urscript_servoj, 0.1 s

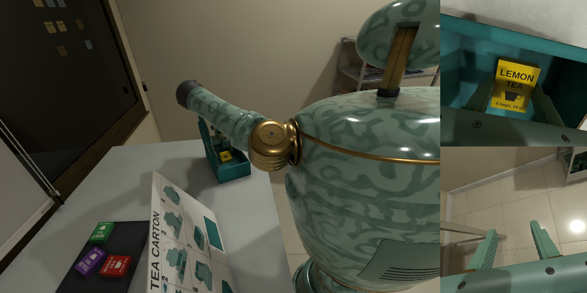R joints 26 21 -17 133 68 -129 -99, 476 -189 130, 64 15 -75, 2 -98 -18, 50. L joints -59 136 25 91 -80 54 29, 482 382 22, 0 0 -100, 30 -95 0, 54. Torso joints 365. Base. Camera -366 322 631, 84 8 -54, 1 -99 -13
servoj([0.4563, 0.3696, -0.2911, 2.3221, 1.1864, -2.2450, -1.7206]) # right
rq_move(139) # right
servoj([-1.0219, 2.3674, 0.4349, 1.5850, -1.3918, 0.9435, 0.5063]) # left
rq_move(130) # left
set_torso([0.365])
set_base([0.000, 0.000, 0.0000])

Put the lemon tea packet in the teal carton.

servoj([-1.0213, 2.3677, 0.4355, 1.5835, -1.3906, 0.9457, 0.5039]) # left
rq_move(77) # left
set_base([0.000, 0.000, -0.0001])
